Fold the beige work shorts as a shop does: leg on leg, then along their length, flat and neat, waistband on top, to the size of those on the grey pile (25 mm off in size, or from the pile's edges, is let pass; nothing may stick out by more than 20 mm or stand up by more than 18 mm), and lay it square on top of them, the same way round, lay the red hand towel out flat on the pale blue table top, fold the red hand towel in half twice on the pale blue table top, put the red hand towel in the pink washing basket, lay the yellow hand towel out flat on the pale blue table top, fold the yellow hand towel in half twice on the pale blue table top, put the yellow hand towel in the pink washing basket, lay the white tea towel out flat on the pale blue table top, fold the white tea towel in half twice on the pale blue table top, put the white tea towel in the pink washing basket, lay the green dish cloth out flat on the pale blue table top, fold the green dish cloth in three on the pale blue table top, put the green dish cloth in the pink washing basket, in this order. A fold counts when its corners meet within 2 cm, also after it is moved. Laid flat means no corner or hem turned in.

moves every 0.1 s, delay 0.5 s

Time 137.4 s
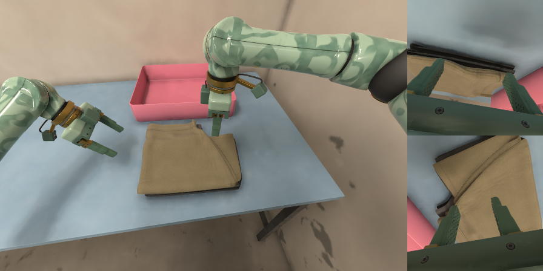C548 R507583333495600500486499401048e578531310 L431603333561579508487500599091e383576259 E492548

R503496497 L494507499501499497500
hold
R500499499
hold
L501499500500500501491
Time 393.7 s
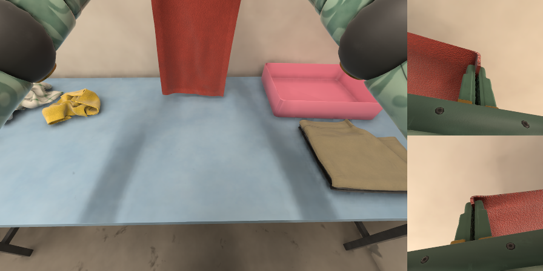C549 R528498421500507600500600493002e551517302 L465499421499507600500400507003e440518302 E500549

hold
hold
R501503493499500500500 L500503493499500500500
R501507485498500500500 L500507485497500500500
R501512476496500500500e544505501 L500512477496500500500e463509500
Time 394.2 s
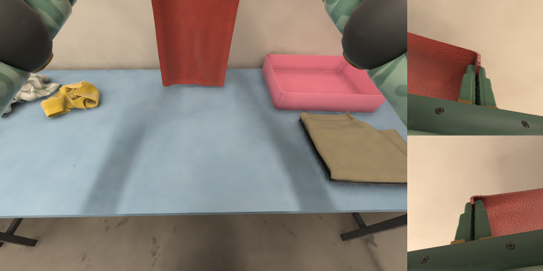C550 R528497421500507600500600493002e551517302 L466498421499507600500400507003e440518302 E500550

R501517470494500500500e543505498 L500517470495500500500
R501520467494500500500e539507497 L500520467494500500500
R501521468494500501500 L500521468493500500500
R502522470494500501500 L500522470493500500500
R501523470493500500500 L500524470493500500500
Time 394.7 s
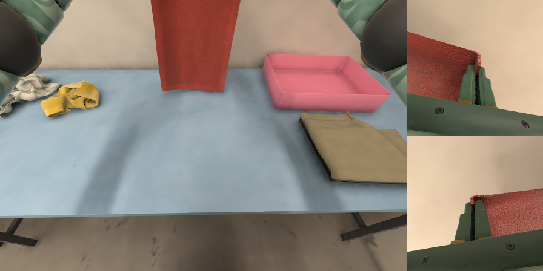C550 R528500416499510599500599490002e563518302 L466501415499510599500401510003e430521302 E500550

R501524470493501499500 L500525470494500500500
R501525470494501500500 L500525471494500500500
R501526471494500500500 L500525471493500500500
R501526472493500500500e517505494 L501526471493499500500
R500526472493501500500 L501527472493499500500
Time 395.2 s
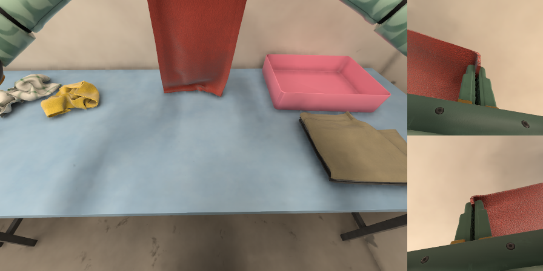C550 R528512400499521598500598479002e580523301 L466513399499521598500402521003e415527301 E500550

R500526471493501500500 L500527472493500500500
R500528472493500500500 L500527472493500500500
R500528473493500500500 L501527472493500500500
R501528473493500500500 L501528473493500500500e490505495
R500527472493500500500 L500528473493500501500
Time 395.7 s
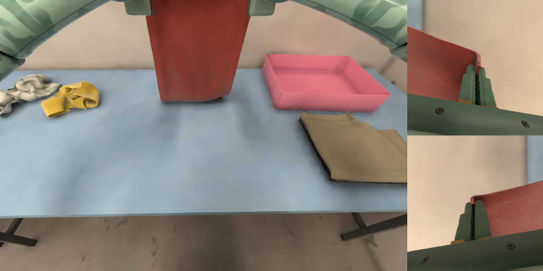C550 R528524386499531595500595469002e588527299 L466526386499531595500405531003e408533299 E500550

R500528472492500500500 L500528473492500501500
R500528473492500499500 L500528473492500500500
R500528474493500499500 L501528474493500500500
R500528473493500500500e505503497 L501528474493499500500
R500528473493501500500 L500529474493499500500
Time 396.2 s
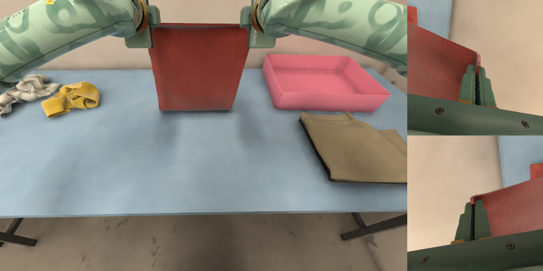C550 R528540371499543591500591457002e595531296 L466541370500542591500409542003e401538295 E500550

R500528474493500500500 L500528474493500500500
R500528474493500500500 L500528474493500500500
R500527475493500500500 L501528474493500500500
R500528474493500500500 L501528475493500500500
R500528474493500500500 L501528475493500500500
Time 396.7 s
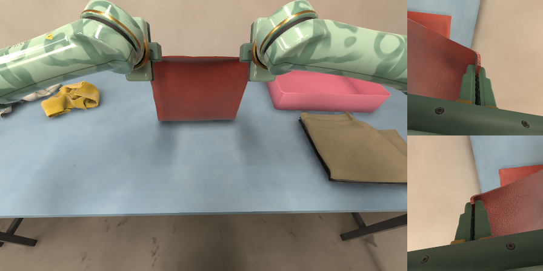C550 R528555357499554584500584446002e599534294 L466557356499553585500415553003e397542293 E500550

R500528475493500500500 L500528475493500500500
R500528475494500500500 L500529475493500500500
R500528475494500500500 L500529476494500501500
R500529476494500500500 L501529476494500500500
R500529476493500500500 L501529476494500500500
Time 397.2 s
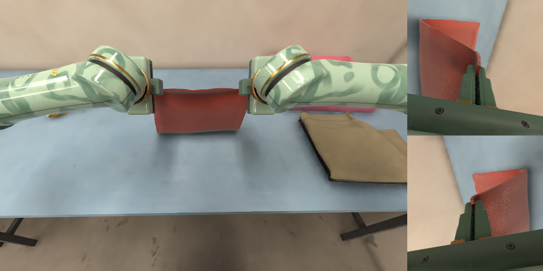C550 R529571343499563577500577437002e601539293 L466572343500563578499422563003e395547291 E500550

R500529475493500500500 L500529476493500500500
R500529475494500500500 L500529475493500500500
R500528475494500500500 L500529475494500500500
R500528475493500499500 L500528475494500500500
R500528474493500499500 L501528475494500500500
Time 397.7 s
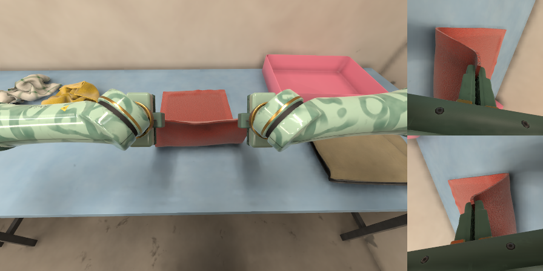C550 R529586330499572570500570428002e601545293 L466588330500571570499430571003e394554290 E500550

R500527474494500500500 L501528474494500500500
R500526473494500500500 L500527473494500500500
R500525472495500500500 L500526473494500500500
R500524473495500500500 L500524473495500501500
R500519478496500500500 L501519477496500500500
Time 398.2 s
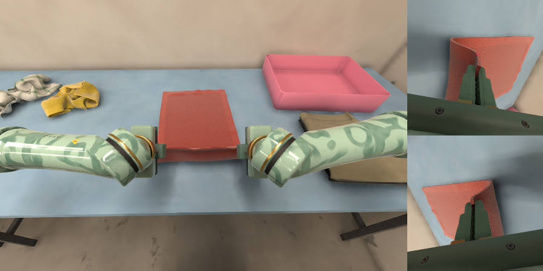C550 R529602317500579561501561421002e600553292 L466603317500579562499438579003e394561287 E500550

R500514483497500500500 L500514484497500500500
R500507491 L499508491
R500502497
hold
hold
